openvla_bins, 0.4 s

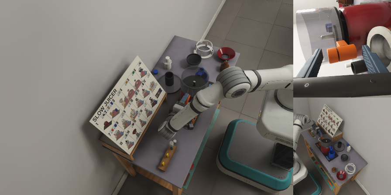R 207 18 1145, 49 -61 61, 0 71 71, 70. Camera 1177, -12 -53 -84

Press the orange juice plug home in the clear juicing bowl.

129 128 129 134 130 125 163
